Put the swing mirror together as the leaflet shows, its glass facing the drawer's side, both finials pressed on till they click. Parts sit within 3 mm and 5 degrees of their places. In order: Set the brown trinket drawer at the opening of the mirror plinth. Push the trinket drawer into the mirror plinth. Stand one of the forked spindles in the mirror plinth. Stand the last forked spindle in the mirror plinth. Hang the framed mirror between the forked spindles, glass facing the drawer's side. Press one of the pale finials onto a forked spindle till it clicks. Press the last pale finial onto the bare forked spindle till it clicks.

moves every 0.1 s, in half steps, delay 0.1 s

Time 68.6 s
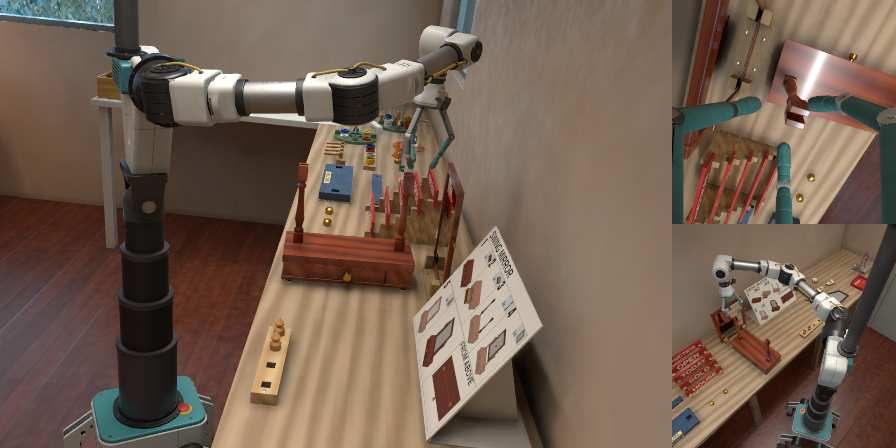C523 R564616627498600500402498518052t500468700i528517700m471516699e510564562

R599470475501478496500
R585482480500486497500
R556500486
R532516493
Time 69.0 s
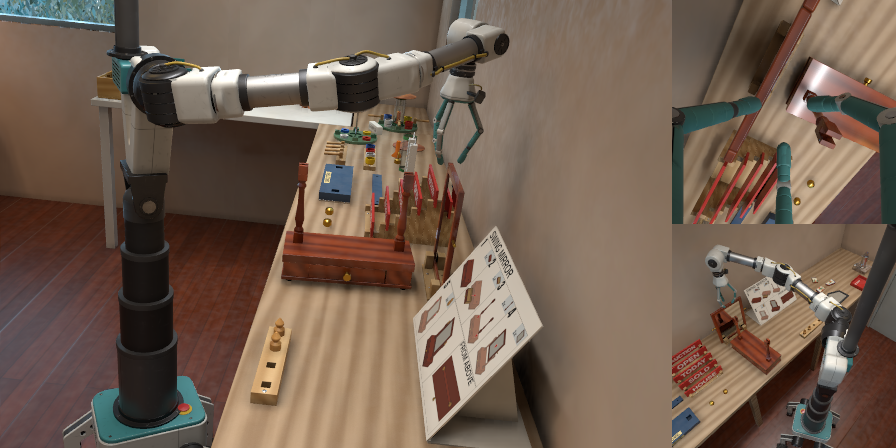C523 R580612623499600500400499507052t500467700i528517700m471516699e510561572

R514530496
R503536497
R498530499
hold
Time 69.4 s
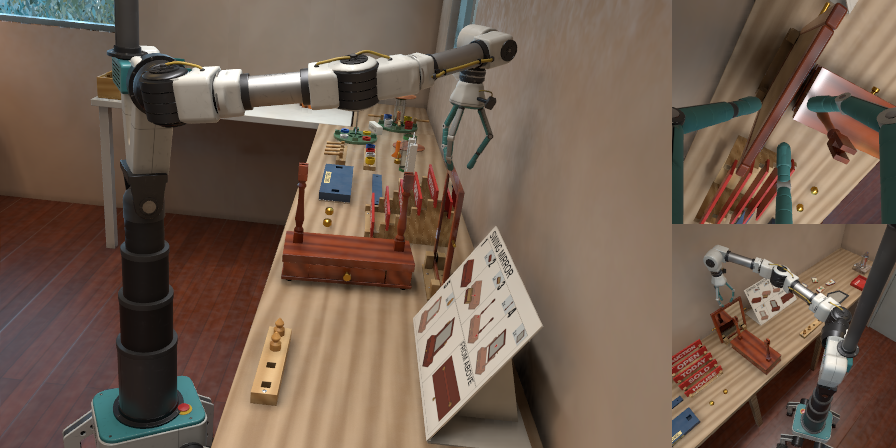C523 R583617623500600500400500506052t500468700i528517700m471516699e511563573

hold
hold
hold
R494506501t500503500i497498500m502499500
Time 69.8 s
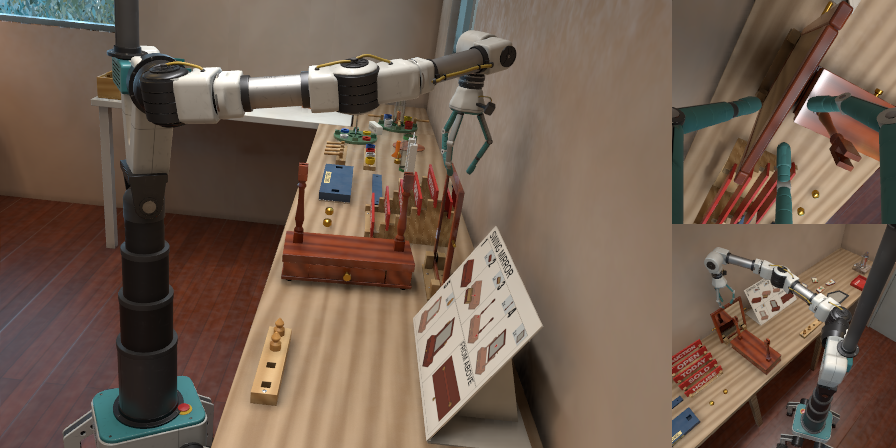C523 R583619623500600500400500506052t500468700i528517700m471516699e511564572

R494514501t500506500i495497500m504498500
R494526501
R494532501t500506500i495497500m504498500
R496532502t500506500i495497500m504498500
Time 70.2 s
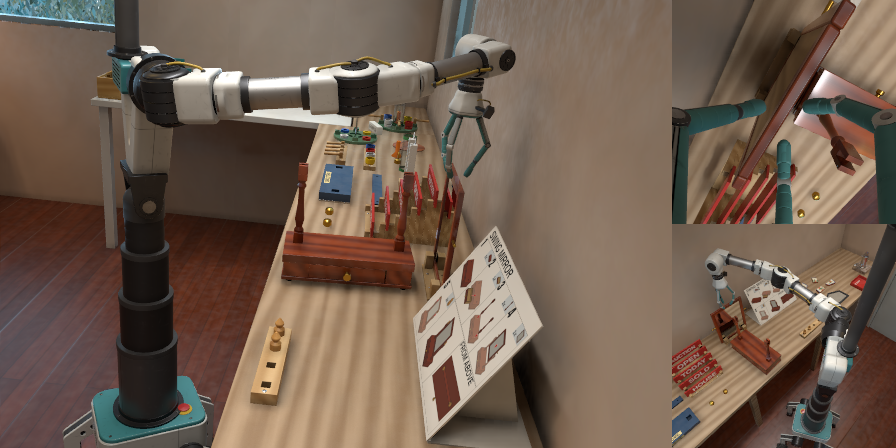C523 R583622622500600500400500506041t500474700i523514700m475514699e511566571

R497524500t500506500i495497500m504498500
R497514500t500506500i495497500m504498500
Rt500506500i495497500m504498500
Rt500506500i495497500m504498500
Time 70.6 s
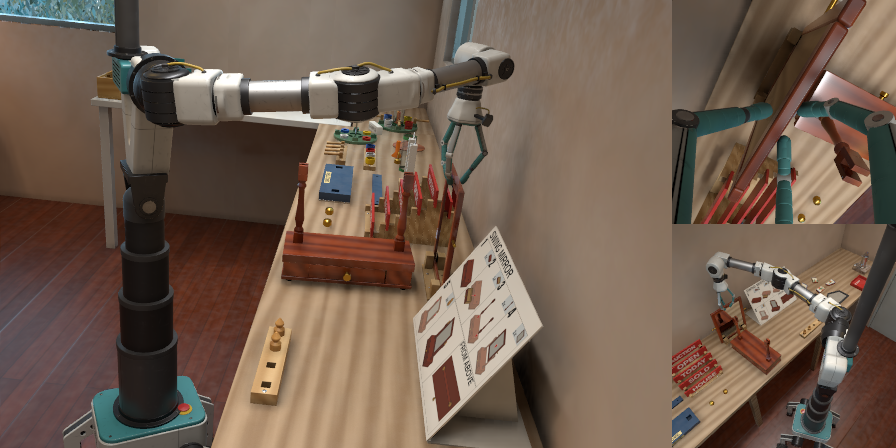C523 R583626623500600500400500506027t500482700i517510700m480512699e511567571

R494498501t500506500i495497500m504498500
Rt500506500i495497500m504498501
Rt500500499i495496499m504498500
Ri499498499m504497500
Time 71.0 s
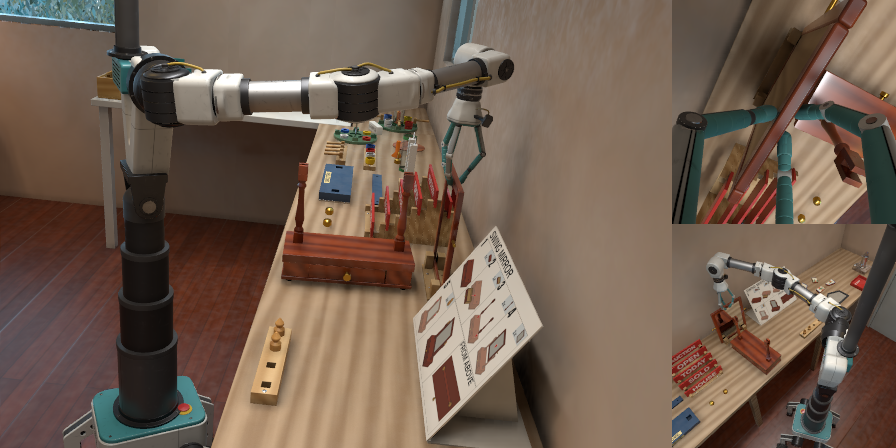C523 R583626622500600500400500506020t500485700i513509700m484510700e511567570

Rm505496499
Rt500501500m504497500
Rt500501500m504497500
Rm504497500
Rt500501500m505496500
Rm505496499
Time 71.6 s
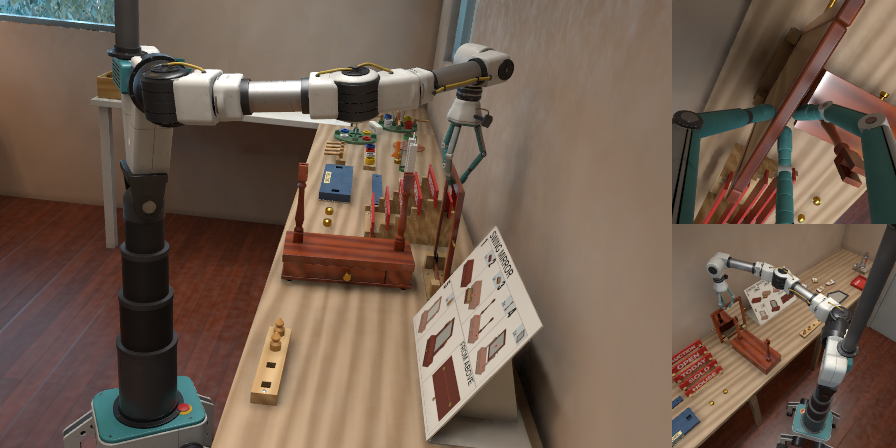C523 R583626623500600500400500506017t500483700i513508699m489507700e511567570

Rt500502499i499499500m502498499
Rt500516494i483490493m517489492
Rt500530487i467481483m532480481
Rt500538482i460475475m541473473
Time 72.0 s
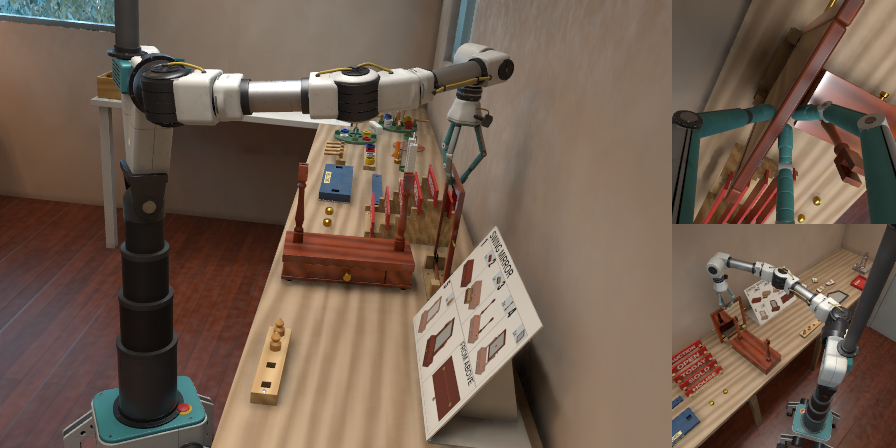C523 R583626622500600500400500506008t500484699i507506698m496506699e511567570

Ri467475478m535473475
Rm535472476
Rt500535484i468474479m534471475
hold
R496492499i469473479m533470475
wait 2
R494476501i470473480m532469476
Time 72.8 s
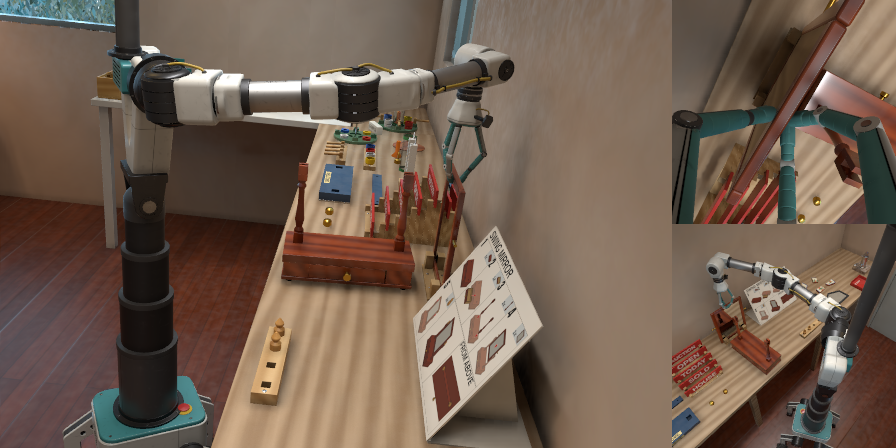C523 R583626622500600500400500506006t500486698i505506697m497506698e511567570

R494458501
R493440502
R493430502
R493414502i471473480m531469476
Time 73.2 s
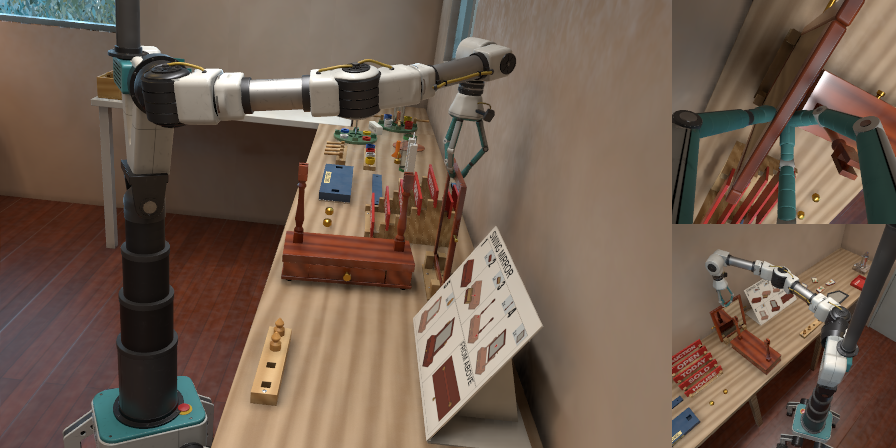C523 R583620622500600500400500507006t500485698i505506697m497505698e511564571

R492400501
R491378495
R486364486i472473481m530469477
R482356469
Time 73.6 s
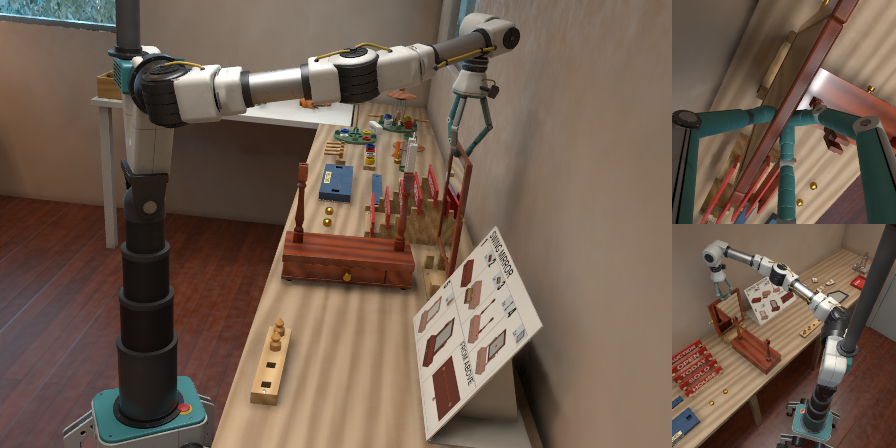C523 R583603621500600500400500506006t500485698i505505697m498505698e509555576

R473358451
R465372426i473473481m529468477
R455388408
R446408390t500537483m528468478e475462396
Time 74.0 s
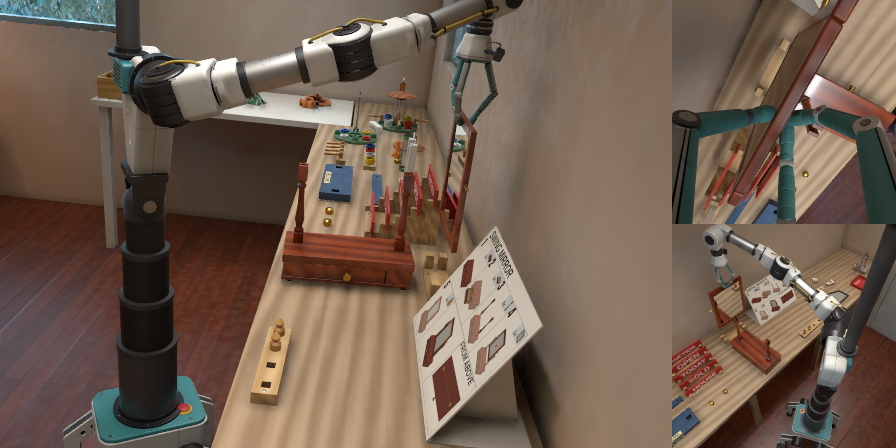C523 R579583612500600500400500506005t500484698i505505697m498505698e506545572

R436426384498498499500e466464375
R426444386500490500500i474473482m527468478e458464369
R418458398500480500500e453472372
R419468419500466503500e453482391
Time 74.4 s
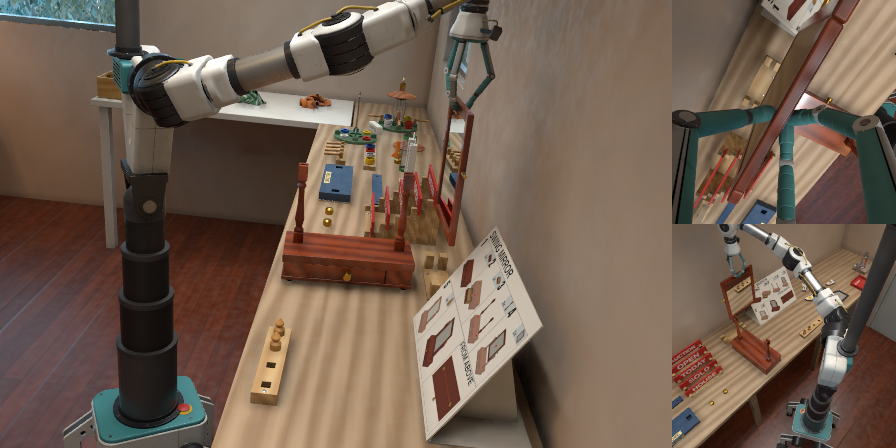C523 R569574593501600500400501502005t500484698i505504697m498504698e500540550

R419474441500454503500i475473483m526467479e458486410
R423480464499444502500e464492428
R427484481500440500500e467496439
R429488495500438500500i476474483m524467479e474500450
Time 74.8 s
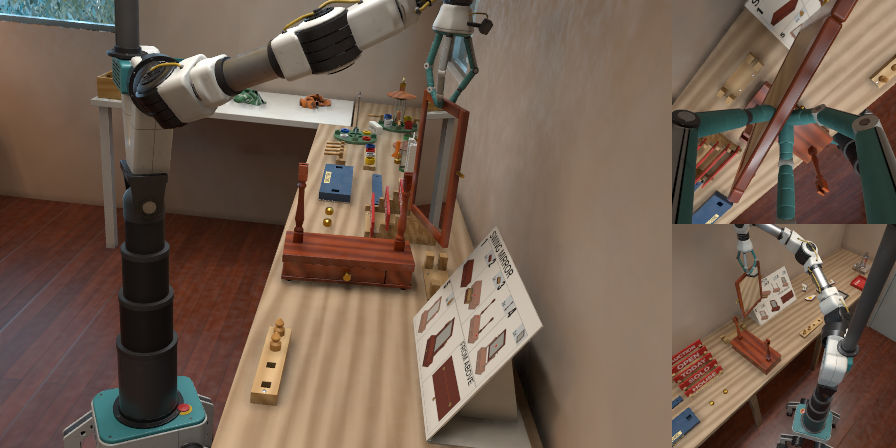C523 R558571585501600500403501475005t500483698i505504697m498504698e493538537

R432492503500438500500e478502458
R433498512500438500500e478498464
R434502520500438500500i477474484e474490468
R433506527499440502500i478474484m523466480e476488472
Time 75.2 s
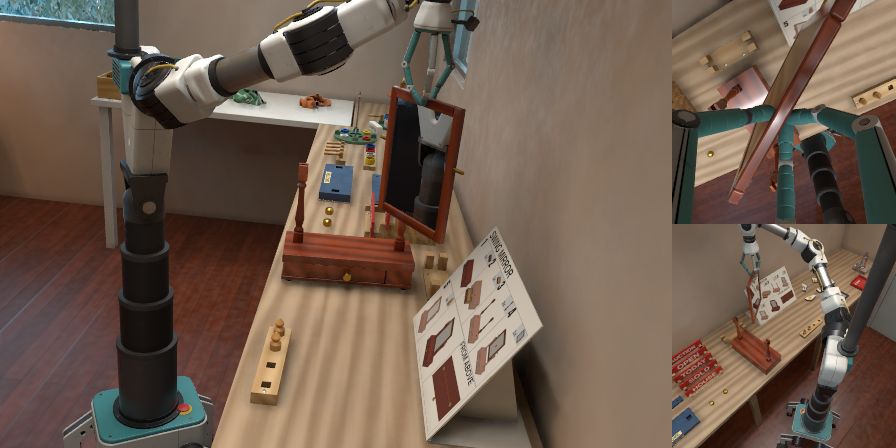C523 R548572586501600500417501444005t500483698i505504697m498504698e489537530

R432510535500440500500e482494477
R433516543502440501500e491504482
R433522549502438501500e497510487
R433530556502438501500t500539482i479473484m522467480
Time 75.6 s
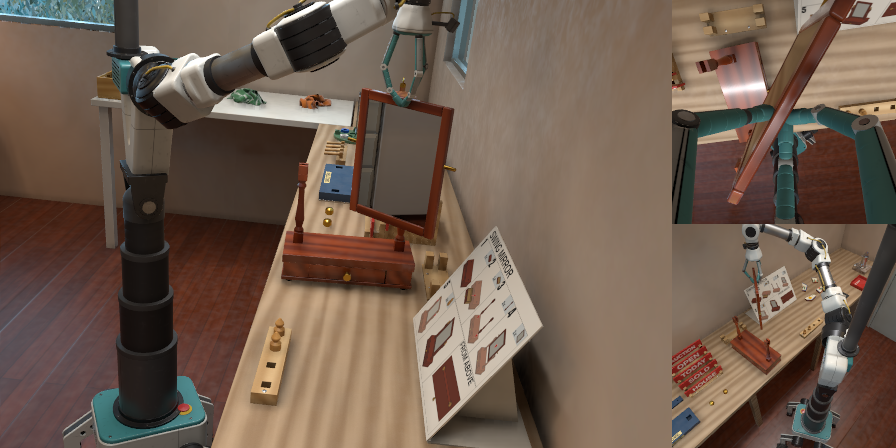C523 R538575592500600500440500420005t500483698i506503697m498503698e487536528

R432534563500438500500
R434540570500438500500
R436546577500440500500
R442550582502442501500
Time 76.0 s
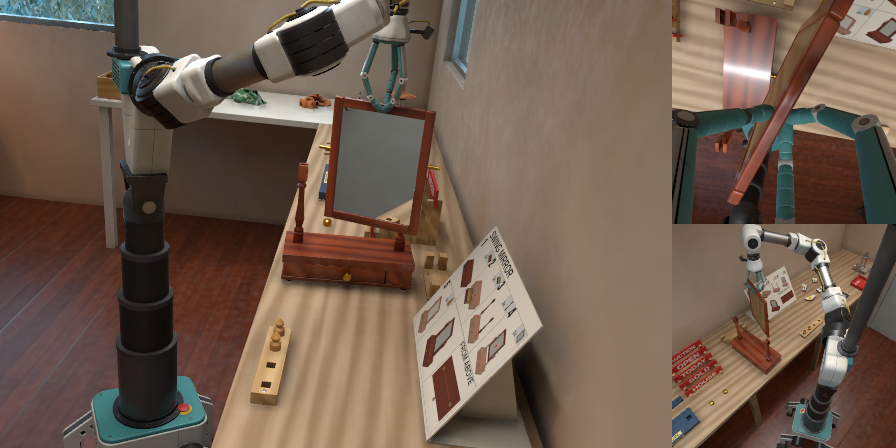C523 R528582602500600499470500405005t500483698i506503697m498503698e489538529

R450552586502446501500i479472484m521468481e521508528
R462544580502456501500
R474534572500468500500
R486526561
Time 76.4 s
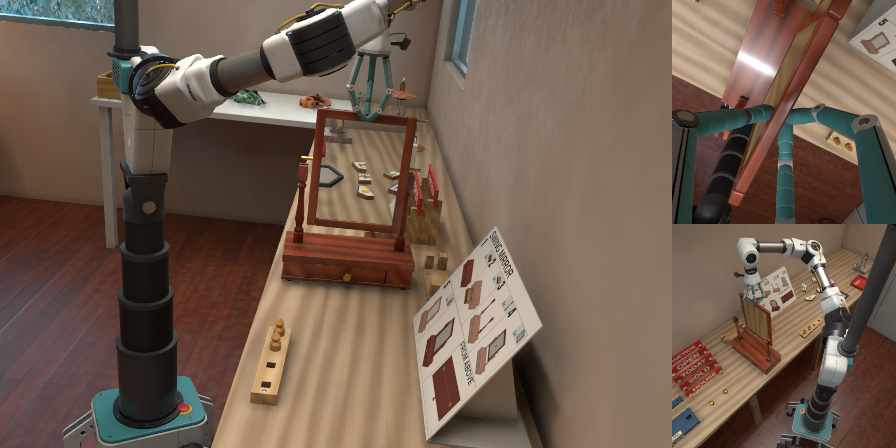C523 R522591615500600499496499400005t500483698i506503697m498503698e493538535

R493518549
R496510533503496500500
hold
hold
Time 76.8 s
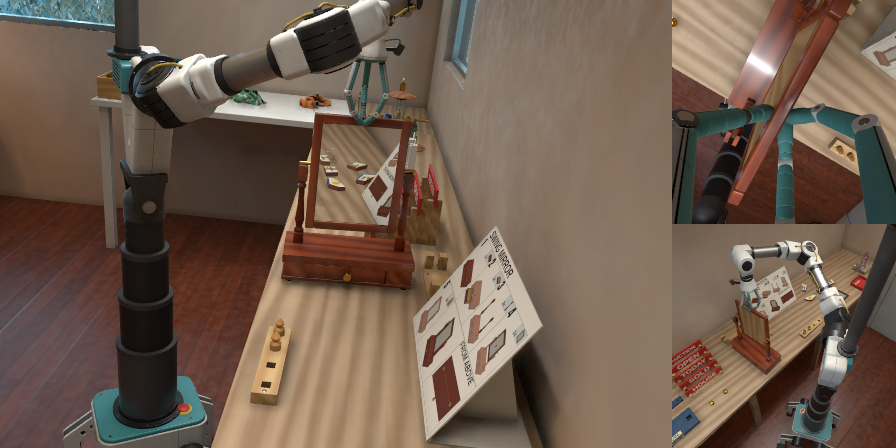C523 R522594621500600500500500400005t500483698i506503697m498503698e495538539

hold
hold
hold
hold
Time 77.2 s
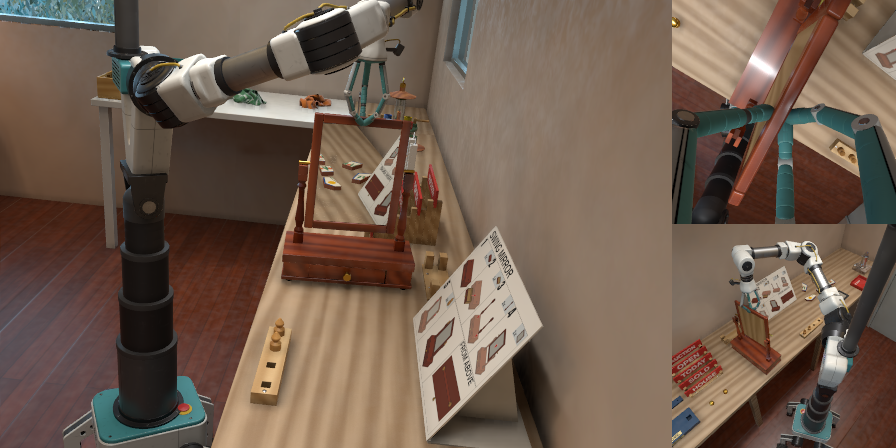C523 R522594622500600500500500400005t500483698i506503697m498503698e495539539

R496494502
hold
hold
R495496503500504500500
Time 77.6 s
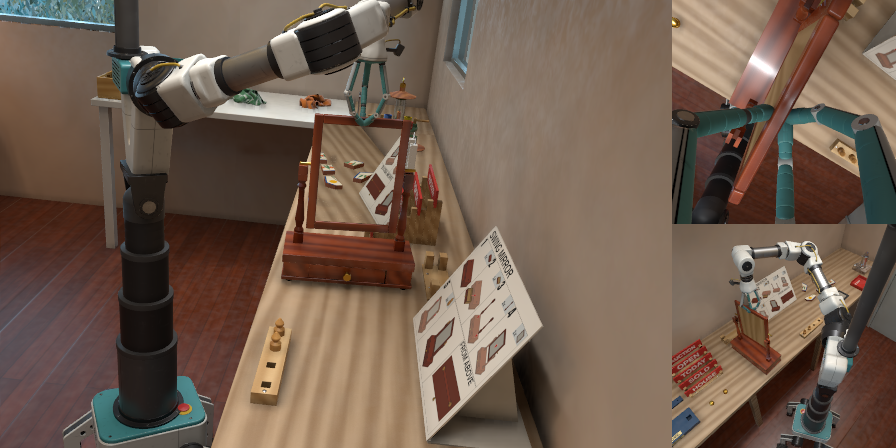C523 R522594622500600500500500400005t500483698i506503697m498503698e495539539

R494496508500508500500
R494498510500512500500
R494496513500510500500
R494496516
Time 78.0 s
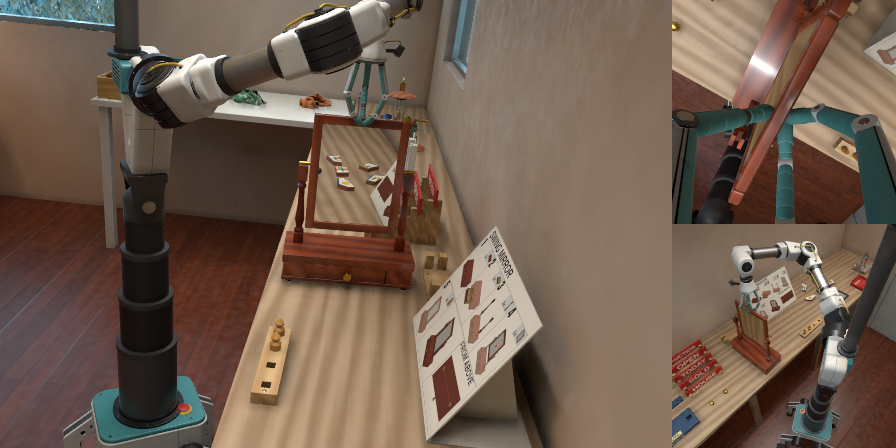C523 R522595623500600500495500400005t500483698i506503697m498503698e495538540

R494494516
R494494516
R494494516
R494494516
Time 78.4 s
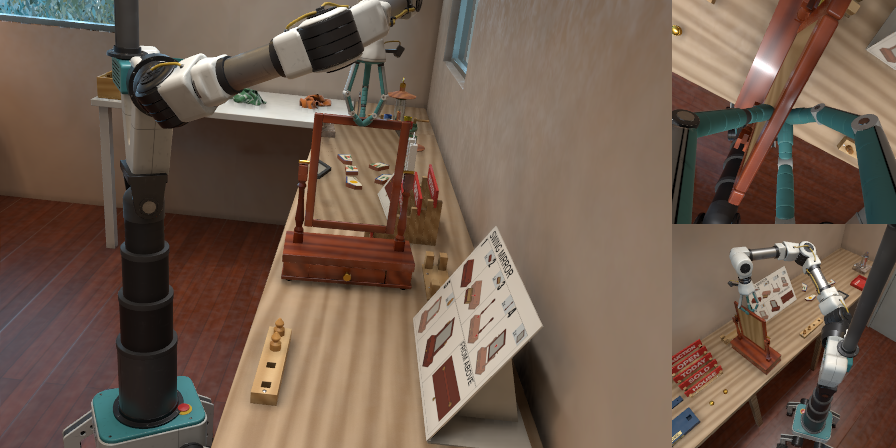C523 R521595625500600500494500400005t500483698i506503697m498503698e496538542

R496494515
R496496515t500541481i480472484m520468482
R496498515
R495502512
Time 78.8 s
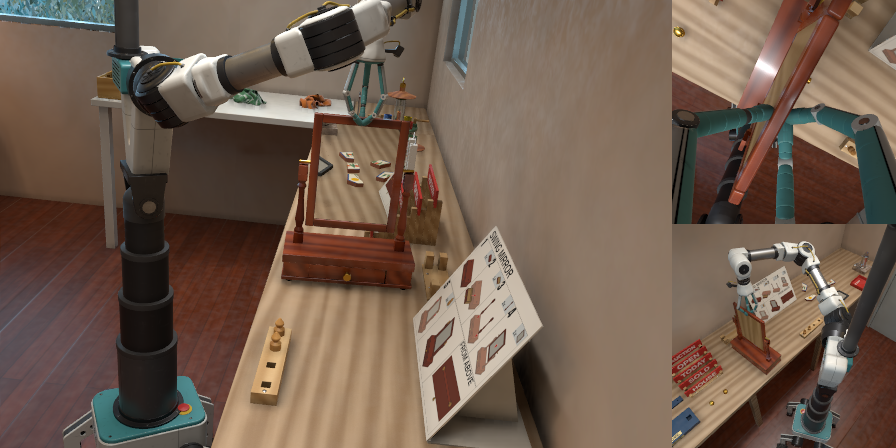C523 R521596627500600500494500400005t500483698i506503697m498503698e496538544

R495504509
R496506505
R496508502
R496508502
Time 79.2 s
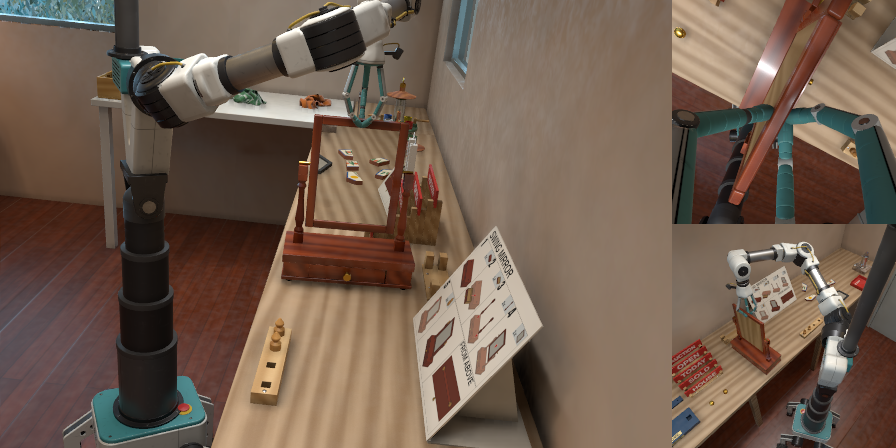C523 R522597628500600500494500400005t500483698i506503697m498503698e497538544

R496508502
R496506502
R494506501e499504492
R494506501e498502490
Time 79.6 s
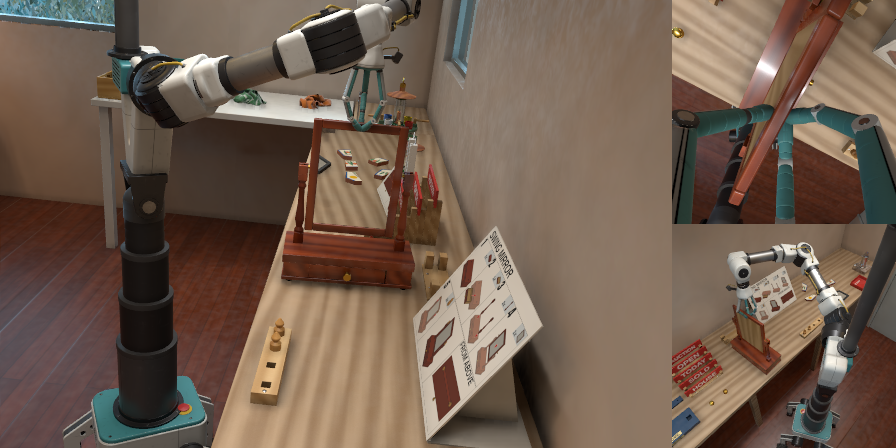C523 R522600628499600500494500400005t500483698i506503697m498503698e497539544

R494506501
R496506502
R496508502
R496506502
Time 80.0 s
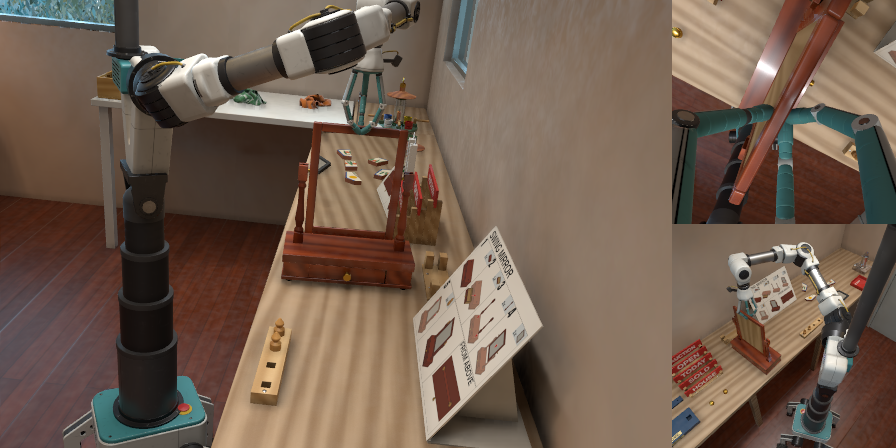C523 R521602628500600500494500400005t500483698i506503697m498503698e497539544

hold
R496494502
hold
hold
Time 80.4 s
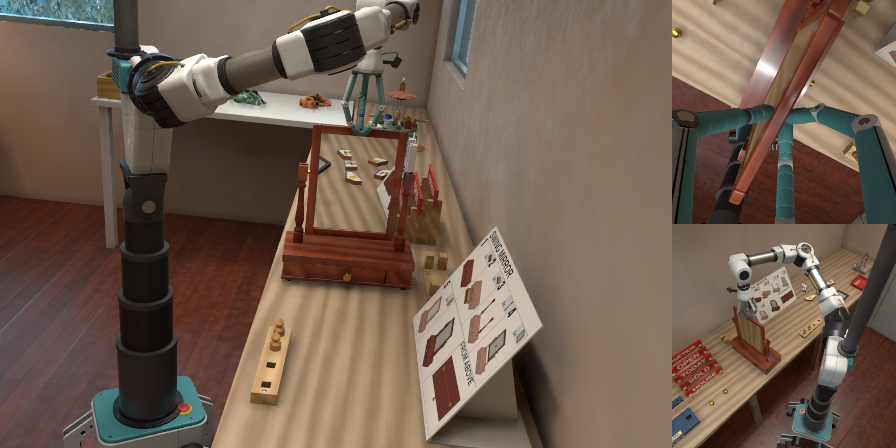C523 R521602628500600500494500400005t500483698i506503697m498503698e497540544

hold
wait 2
R497498500t500530488i484481490m516479489
Rt500509497i496494497m504493497
Rt500499500i501500500m499500500
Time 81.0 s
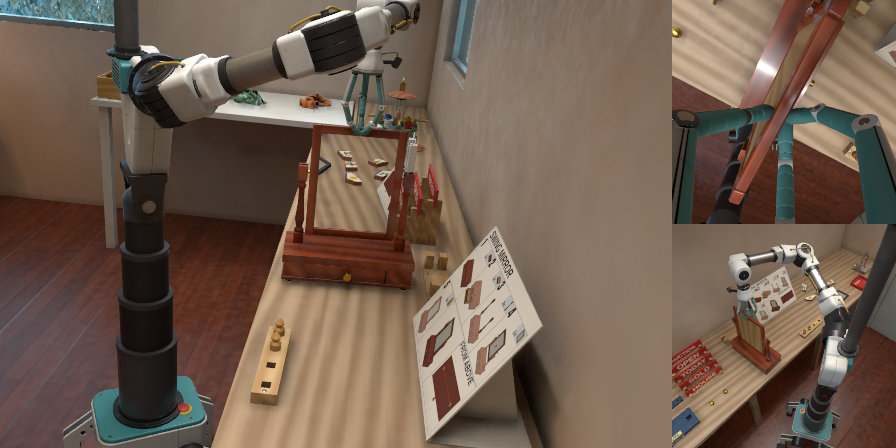C523 R522602628500600500494500400006t500483698i506503697m498504698e497540543

Rt500499500i501500500m499500500
Rt500499500i502501500m498501500
R496498502t500499500i502501500
Rt500494500i508504501m492504500
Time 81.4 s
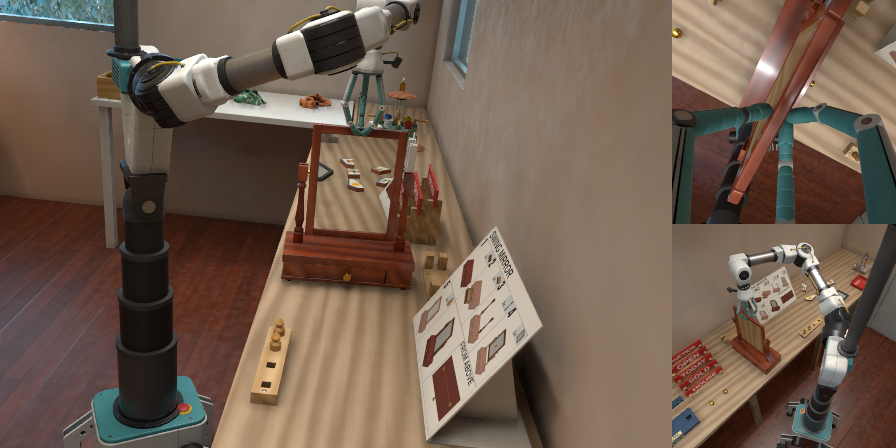C523 R522602628500600500494500400011t500480699i508504697m496505698e497540543

Rt500490500i512507501m482509500
Ri511506501m484507501
Rt500498500i507504501m490504501
Rt500503501
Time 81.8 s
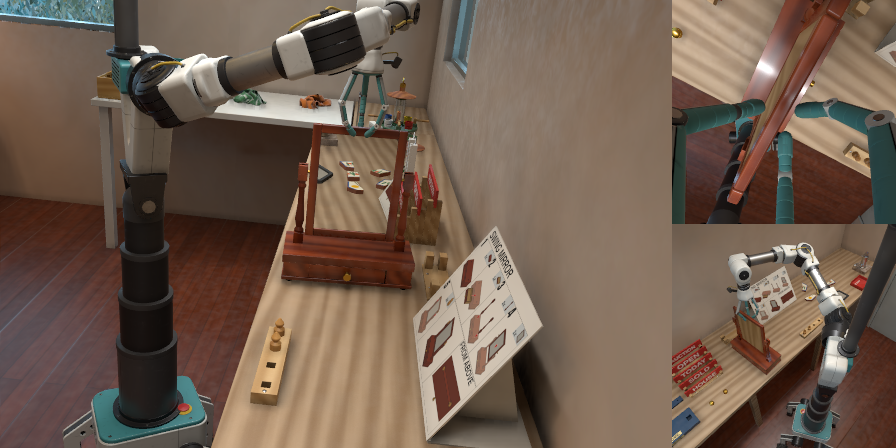C523 R521602628500600500494500400038t500470699i520511698m480512699e497540543

Rt500504501i501501501
Rt500503500
hold
Rt500501500
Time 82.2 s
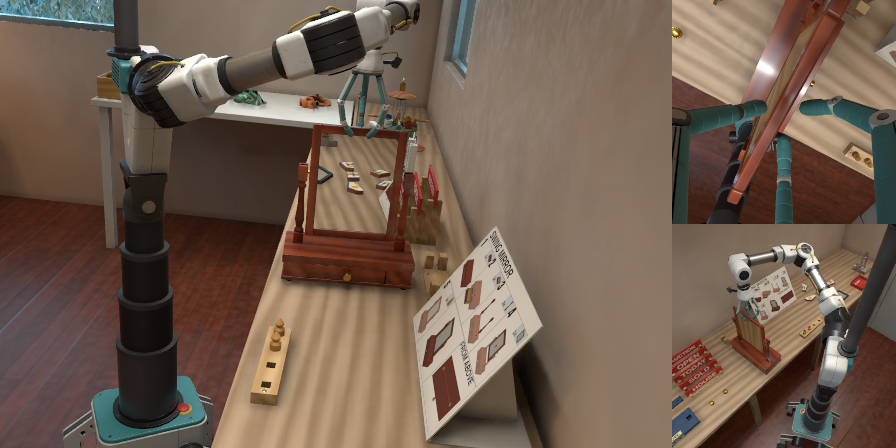C523 R521602628500600500494500400037t500475700i521512699m478513699e497540543

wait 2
R496480502t500503500i497498500m502499500
R497464500t500505499i495497499m505497499
R494450498t500516495i481489493m519489494
R492448491t500502500i499500500m502499500
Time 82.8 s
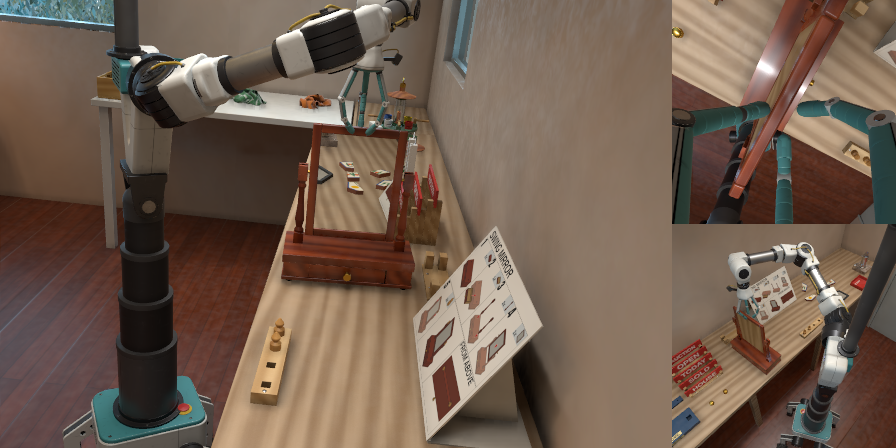C523 R521598628500600500494500400022t500481698i515508698m485509698e497538544

R485458472t500509498i490494497m509494497
R477474447t500493503i509506504m491505504
R464496418m494503502
R458516397500502500500
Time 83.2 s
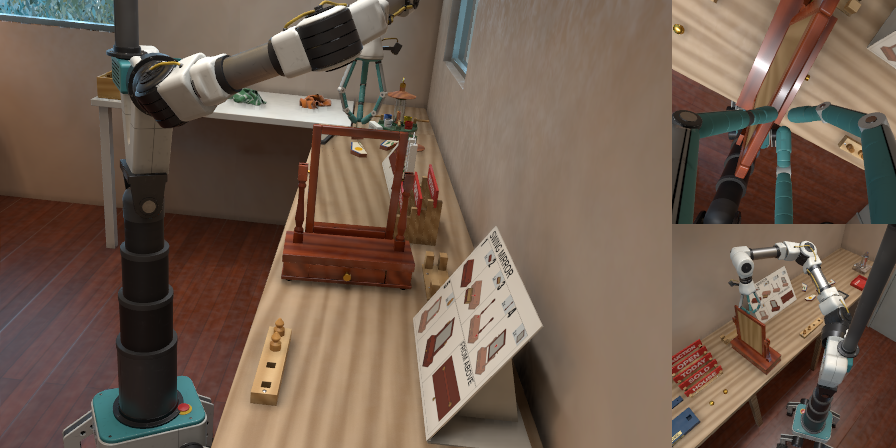C523 R519594621500600500494500400023t500481699i515509699m485509699e494539537

R454540389
R454560389i501500500
R457580396
R456592403497500500500
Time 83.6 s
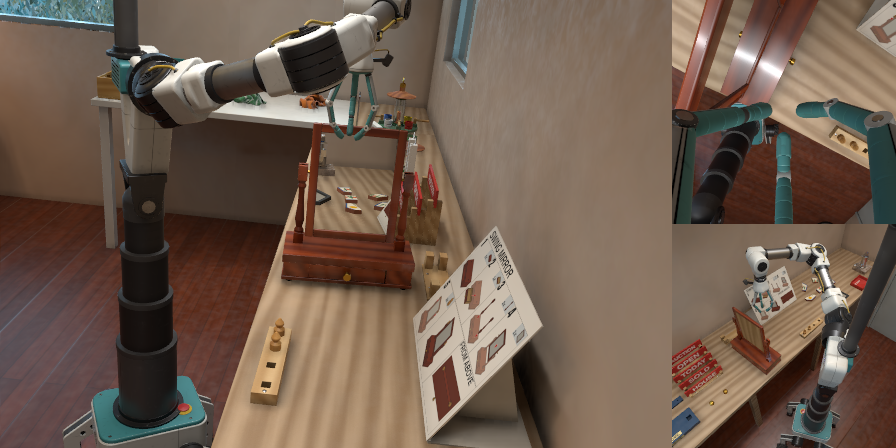C523 R512602604500600501493501400028t500480700i518510699m482510699e488548520

R458598410
R458602413
R458604416
R457604414
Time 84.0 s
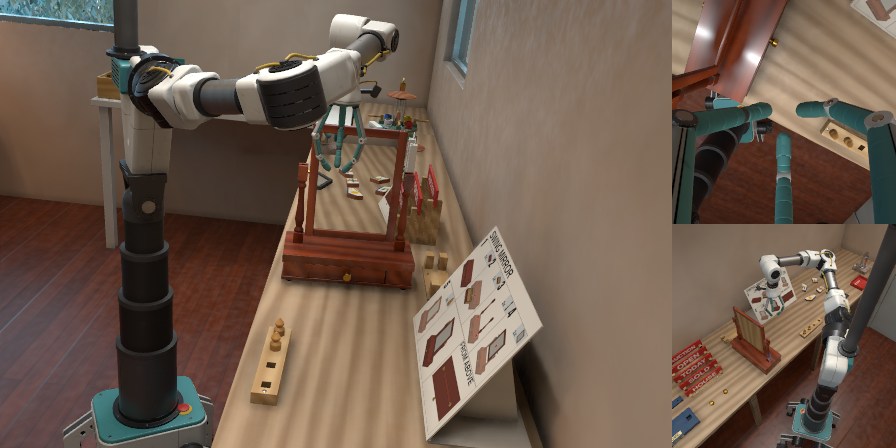C523 R506618589500600500493500400028t500480700i518510699m482510699e480561506

R457604414
R457602414e405598423
R455602413e397600427
R455602413e388604435
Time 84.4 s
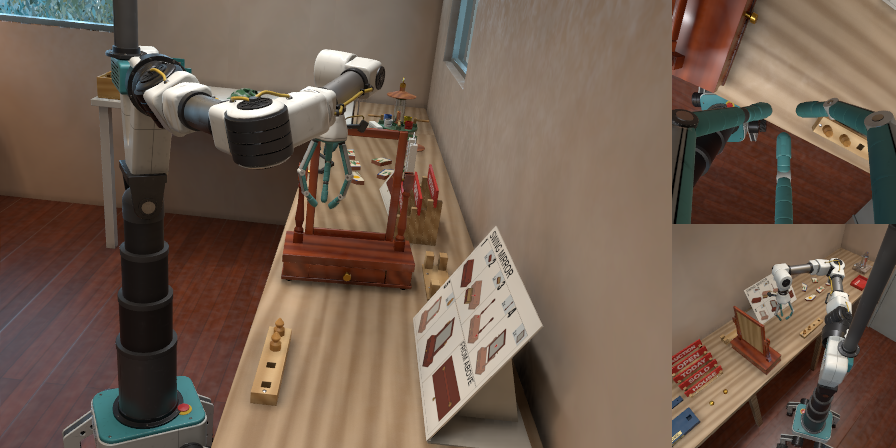C523 R500635575500600500493500400028t500480700i518510699m482510699e466576495

R455600413
R455600413
R455600413
R454600412
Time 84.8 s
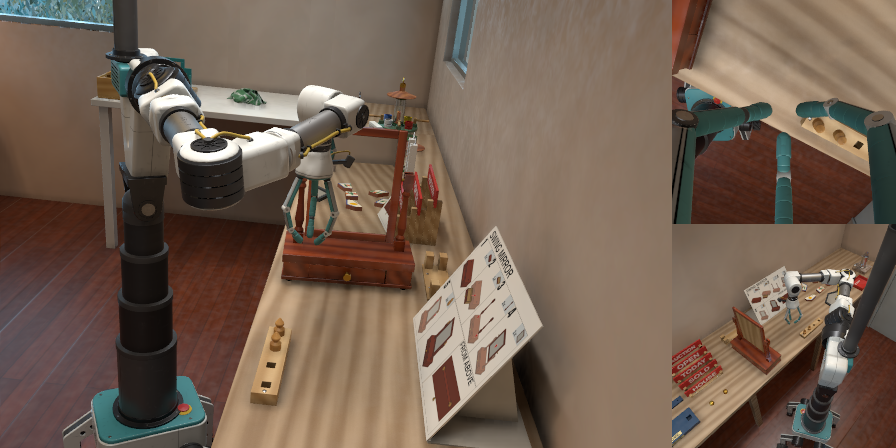C523 R494651561500600500493500400028t500480700i518510699m482510699e448590486

R453598409e353558471
R453596409
R458590413
R460584423e377528494
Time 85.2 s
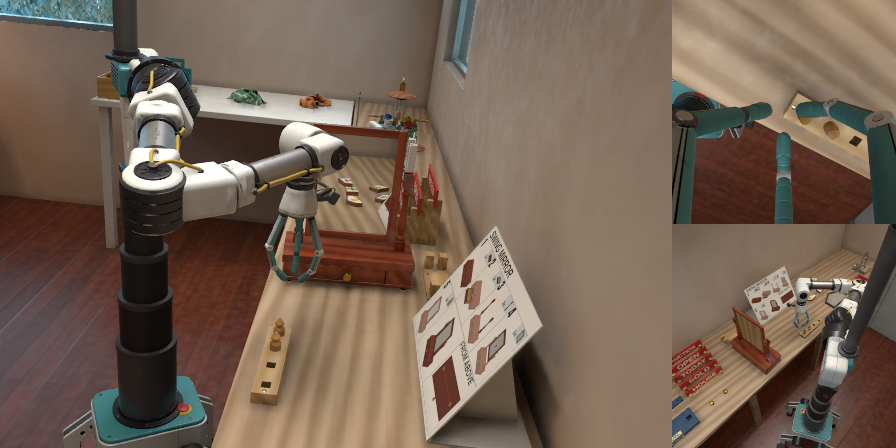C523 R487667547500600500493500400028t500480700i518510699m482510699e426598482

R471570442e408520498
R480560462e435518500
R488556480
R495560493
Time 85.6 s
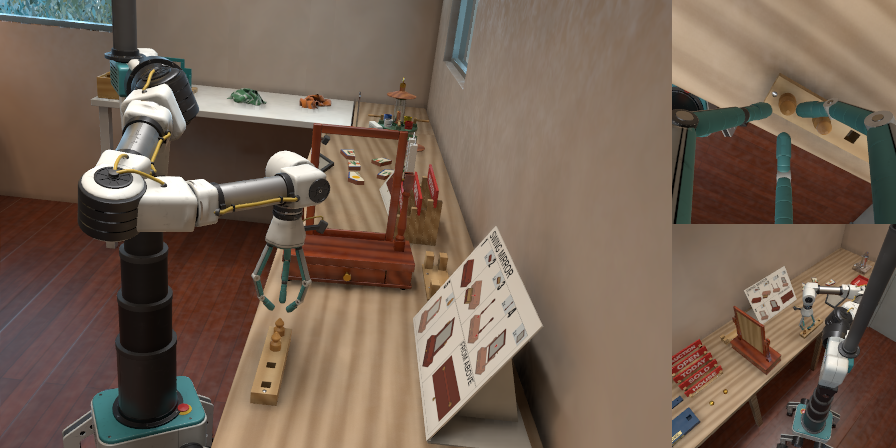C523 R483678539500600500494500400028t500480700i518510699m482510699e415601482

R498560499
R499554502e497508500
R499536502e496510502
Re496508502
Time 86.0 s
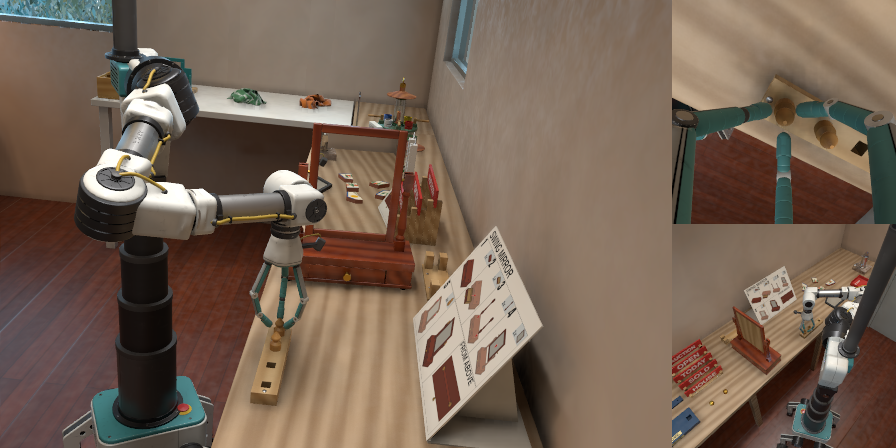C523 R483687538500600500493499400028t500480700i518510699m482510699e415602482

hold
hold
hold
hold
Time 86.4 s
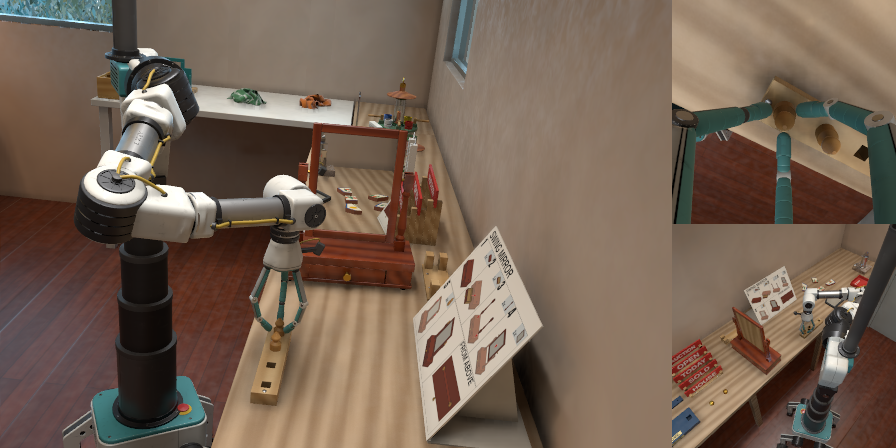C523 R483688538500600500493500400028t500480700i518510699m482510699e415602482

hold
hold
R502498504
hold
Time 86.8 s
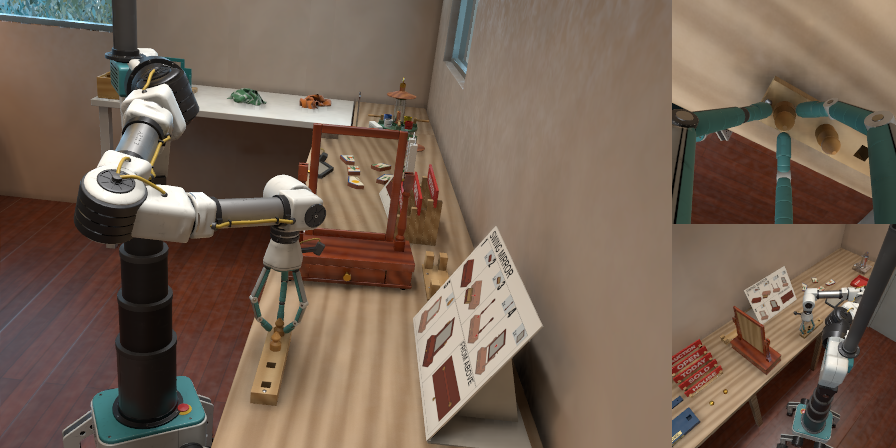C523 R483688538500600500493500400028t500480700i518510699m482510699e415602482

hold
hold
hold
hold
